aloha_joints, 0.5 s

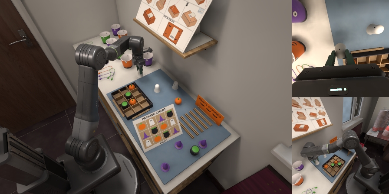R joints -38 46 57 0 77 41, 588 325 116, 0 0 -100, -7 -100 0, 32. Torso joints 373. Base. Camera 184 -447 883, 31 55 -78, 84 -54 -4
[-0.656, 0.801, 0.992, -0.002, 1.345, 0.723, 0.29, 0.373, 0.000, 0.000, 0.000]

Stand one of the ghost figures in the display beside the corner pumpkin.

[-0.669, 0.740, 1.038, -0.001, 1.361, 0.346, 0.24, 0.373, 0.000, 0.000, 0.000]
